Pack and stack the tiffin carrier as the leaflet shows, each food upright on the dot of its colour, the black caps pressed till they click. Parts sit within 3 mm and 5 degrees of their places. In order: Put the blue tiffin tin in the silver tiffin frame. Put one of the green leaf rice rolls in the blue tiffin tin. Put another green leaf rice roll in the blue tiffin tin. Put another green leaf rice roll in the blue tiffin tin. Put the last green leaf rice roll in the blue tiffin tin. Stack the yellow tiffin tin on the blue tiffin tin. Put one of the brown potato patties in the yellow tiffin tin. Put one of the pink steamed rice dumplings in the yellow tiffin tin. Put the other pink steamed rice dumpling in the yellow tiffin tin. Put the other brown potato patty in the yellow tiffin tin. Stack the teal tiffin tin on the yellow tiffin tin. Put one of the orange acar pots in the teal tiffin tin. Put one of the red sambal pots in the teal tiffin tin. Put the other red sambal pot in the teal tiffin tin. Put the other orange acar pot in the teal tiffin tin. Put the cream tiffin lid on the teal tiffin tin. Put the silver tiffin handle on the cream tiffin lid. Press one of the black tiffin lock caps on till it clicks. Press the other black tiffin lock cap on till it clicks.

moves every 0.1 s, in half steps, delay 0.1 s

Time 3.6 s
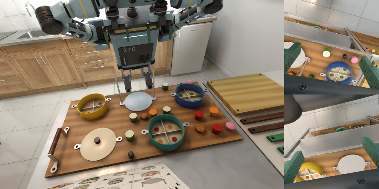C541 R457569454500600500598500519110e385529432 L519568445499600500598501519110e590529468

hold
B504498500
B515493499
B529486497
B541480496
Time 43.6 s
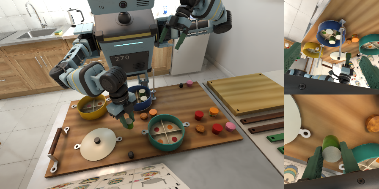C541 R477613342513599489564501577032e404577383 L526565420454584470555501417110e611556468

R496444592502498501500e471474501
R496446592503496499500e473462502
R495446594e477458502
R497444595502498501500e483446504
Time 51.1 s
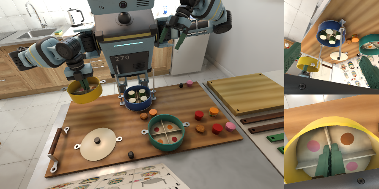C541 R422598384500600500597500522003e349564405 L526566420454584470555501417110e611556468

R524404503500502500500e526424493
R547416508e542420486
R572440513e559436474
R592464516500502500500e575436472
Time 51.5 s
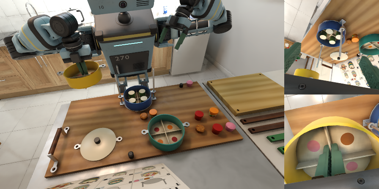C541 R429578386500600500598500522003e355549403 L526566420454584470555501417110e611556468

R602476515498504499500e582444471
R604480516498504499500e588458470
R604482519e593464473
R602482518500502500500e594468479
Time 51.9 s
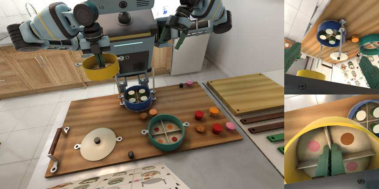C541 R453573390499600500598501519003e378535395 L526565420454584470555500417110e611556468

R602482518e597470486
R602484518499502497500
R596500516499504497500
R582520512
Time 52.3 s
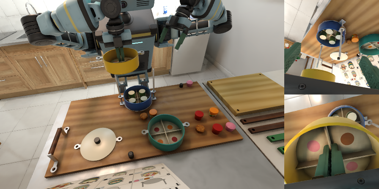C541 R475570394500600500599500517003e399530393 L526566420454584470555500417110e611556468

R554550508
R527574503e520526487
R507578500e503526488
R500564500e500526488
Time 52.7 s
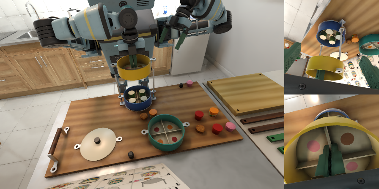C541 R483584395500600500599500517003e406535390 L526566420454584470555501417110e611556468

R499536502
hold
hold
hold
R498502499
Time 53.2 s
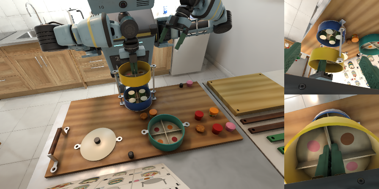C541 R483589395500600500599500517003e406538389 L526565420454584470555500417110e611556468

R497506501
R499510502
R500510500
R500512500
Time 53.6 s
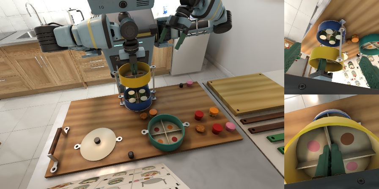C541 R483591395500600500599500517003e406539388 L526566420454584470555501417110e611556468

R499516502
R499528502
R500540500
R501552498
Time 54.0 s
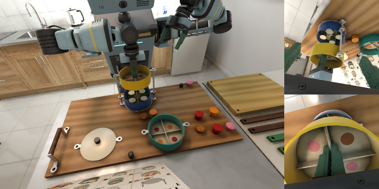C541 R483597395500600500599500517003e406542387 L526565420454584470555500417110e611556468

R501560498
R500562500e507526493
R500558500e506522494
R500546500
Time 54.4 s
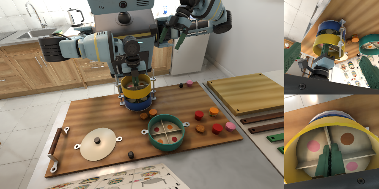C541 R483609395500600500599500517003e406547386 L526566420454584470555501417110e611556468

R500532500
R500516500
R500504500499500502500
hold
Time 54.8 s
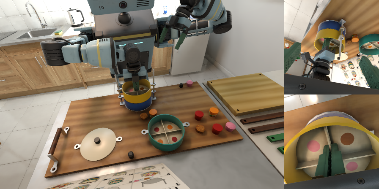C541 R483615395500600500599500517003e407550385 L526565420454584470555500417110e611556468

hold
R500500500500500500513
hold
hold
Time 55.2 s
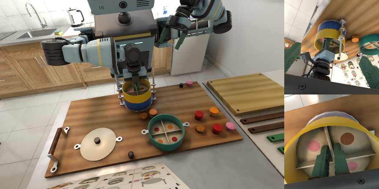C541 R483615395500600500599500517016e407550385 L526565420454584470555500417110e611556468

hold
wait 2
R500468500500502500500
R499440497498506499540
R501434487496524500500
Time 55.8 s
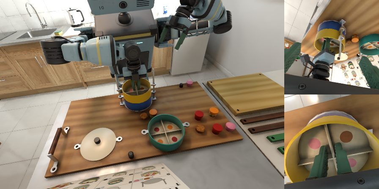C541 R483610395500600500599500515018e407549385 L526566420454584470555501417110e611556468

R505444477496542500500
R508458465493552500500e509462513
R508472458493558500500
R508482453492560502500
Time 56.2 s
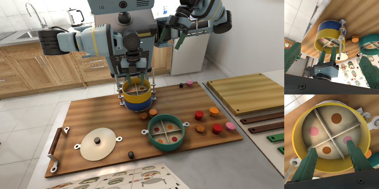C541 R484599389499600495599500484056e407541388 L526565420454584470555500417110e611556468

R507490448492560502500 L500500500
R510496447491560504500
R507500448492560505500
R508502450494558506500
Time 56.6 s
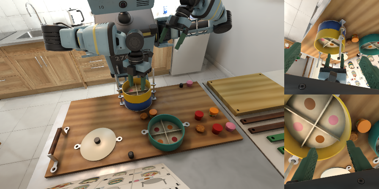C541 R486598378494599491581500441056e411538389 L526565420454584470555500417110e611556468

R508502450494558506500
R508504450494560506500e542496508
R508506450494560506500
R511506453495558508500
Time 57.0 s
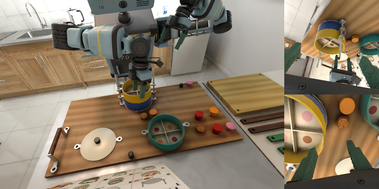C541 R488598366484598493542500409056e422538390 L526565420454584470555500417110e611556468

R510510459497556508500
R510518473497552508500
R509528489498550506500
R507538500498552506500
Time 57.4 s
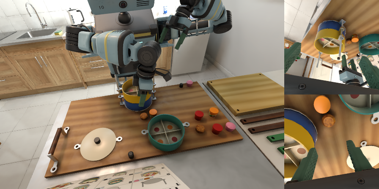C541 R490602360477597500502500400056e433543391 L526565420454584470555500417110e611556468

R502548504500554507500
R501550506500546507500
R501548503501534506500
R501530503501518503500
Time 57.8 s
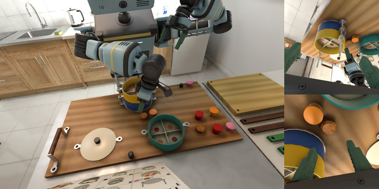C541 R491613361473596509468500405056e437550391 L526565420454584470555500417110e611556468

hold
hold
hold
R498518499
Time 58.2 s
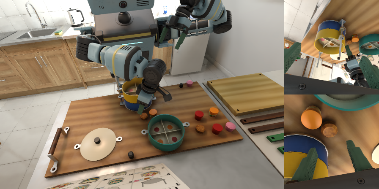C541 R491614361473596510466500406056e438551391 L526565420454584470555500417110e611556468

R497536501500500500489
R499550502
R499554502
R499550502
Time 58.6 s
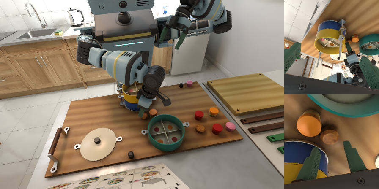C541 R490624361473596510466500406045e437556390 L526565420454584470555501417110e611556468

R500538500
R501518498
R500506500
R500500500
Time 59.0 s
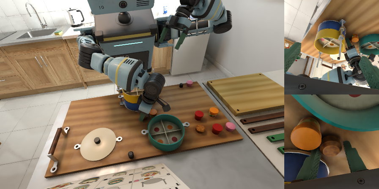C541 R490629361473596510466500406045e438559389 L526565420454584470555500417110e611556468

R500500500500500500494
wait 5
R500500500500500500497
hold
hold
hold
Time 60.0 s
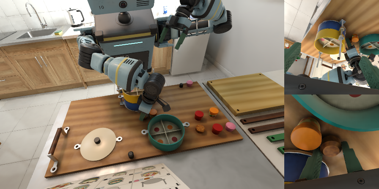C541 R490629361473596510466500406037e438559389 L526565420454584470555500417110e611556468

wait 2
R500488500
R500478500
R500466500
R500456500
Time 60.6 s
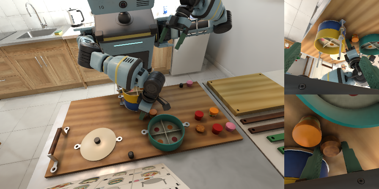C541 R490626361473596510466500406036e437557390 L526565420454584470555500417110e611556468

R500430500e497458508 Le500500500
R500412500500498500500e500450512
R498414503500486500500e495452511 Le501496503
R496432507502472501500e492462509
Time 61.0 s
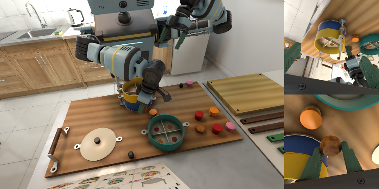C541 R490612361473596509466500406036e437549391 L526565420454584470555500417110e611556468

R490444508500460500500e480460506
R486456515500448500500e472460503
R482458522500444500500
R479468529502444501500
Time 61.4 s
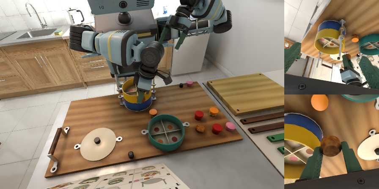C541 R488598364471596499501500400036e431538393 L526566420454584470555501417110e611556468

R477474533500442500500
R475482536500442500500
R474486538500444500500
R474492538502444501500
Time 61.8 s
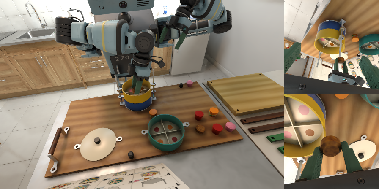C541 R483593370474596488538499408036e422533392 L526565420454584470555501417110e611556468

R475500539502444501500
R478508535502448501500
R484520525500460500500e469500497
R489530517500472500500e482506495
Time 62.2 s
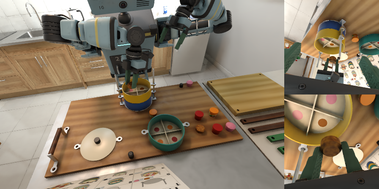C541 R478593378480596479572500431036e412531392 L526565420454584470555501417110e611556468

R496524510502484501500e490506496
hold
hold
hold
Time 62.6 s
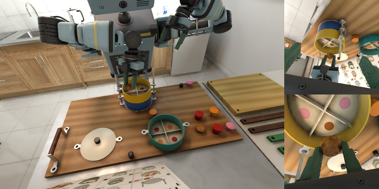C541 R476597380483596477581500442036e409532391 L526565420454584470555501417110e611556468

R498518499
R498538499
R498552499
R501554498
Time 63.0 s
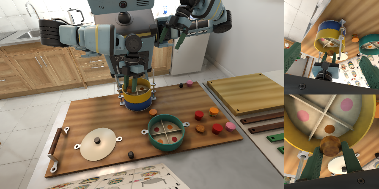C541 R476603380483596477581500442036e409534391 L526565420454584470555500417110e611556468

R500546500
R500536500
R500520500498500499500
R500510500498500499506
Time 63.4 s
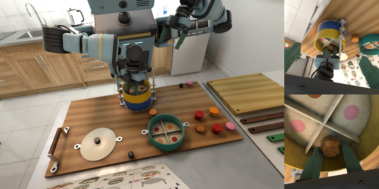C541 R476612380483596477581500442036e411539388 L526565420454584470555500417110e611556468

R500504500500500500500
hold
hold
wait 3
R498500499500500500496
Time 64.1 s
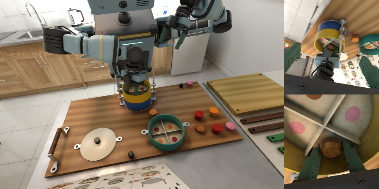C541 R476613380483596476581500442042e411540388 L526565420454584470555500417110e611556468

hold
hold
hold
hold
hold
R500500500500500500497
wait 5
R502500501
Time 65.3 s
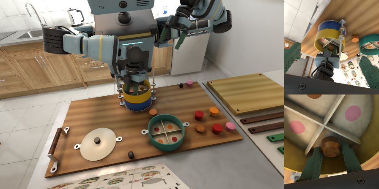C541 R476613380483596476581500442036e410540388 L526565420454584470555500417110e611556468

R503498502
hold
R502500501
hold
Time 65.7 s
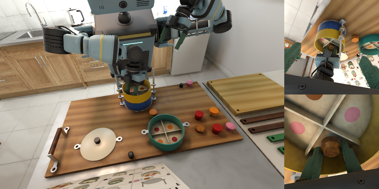C541 R476613380483596476581500442036e411540388 L526565420454584470555500417110e611556468

R502502501500500500506
hold
hold
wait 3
R499470502 L524522499502496497500
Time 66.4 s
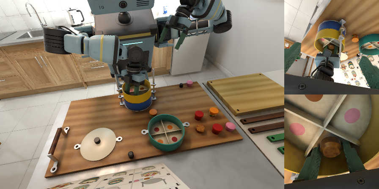C541 R477613381483596476581500442042e411540388 L526565420454584470555500417110e611556468

R499436502500500500540 L552546497506490490460
R500412500500500500540e490454520 L572562498511480483460
R500402500500500500540e488450523 L582574498517472477460
R500394500500500500540e491452525 L582582498522470476461
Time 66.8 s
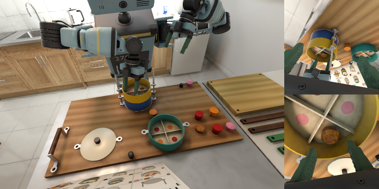C541 R476598381483596476581499442072e409531392 L538576419465589471564500423087e613561477

R497398501500496500531e489458524 L579584498522470476500
R486412503499482502500e477464521 L574586499524468477500
R474430507496466502500 L566590501525468480500
R465454511495454504500 L556594502526470481500
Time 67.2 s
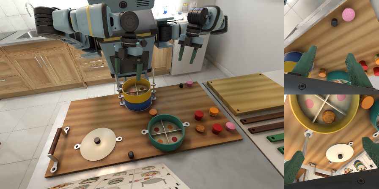C541 R475580381485596475585499447110e406525396 L553592419484597481578501437056e614564480

R461474513493446503500 L546594503525472483500
R461486513493442503500 L529582502519478486500
R462492516493442503500 L516566501513486491500
R462494516493442500500 L504538500507492497500
